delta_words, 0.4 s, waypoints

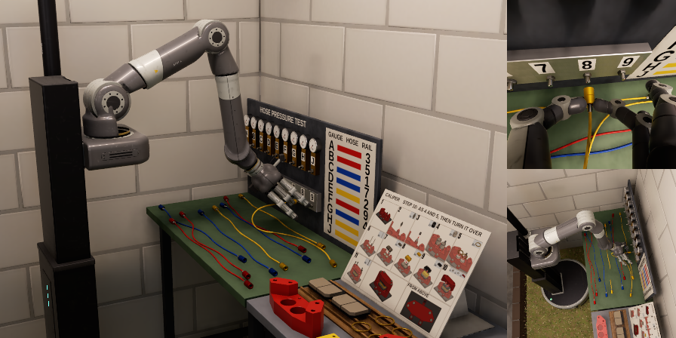R 125 716 2251, 66 72 20, 30 -1 -96, 9, tips 0 -20 159, 30 97 176, 0 12 161, -30 97 175. Base. Camera 830, 0 26 97, 100 1 0

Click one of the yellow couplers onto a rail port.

R right 10 away 3 ccw 3 close 9t500520487i500499501m500471479r500498501 B500500500
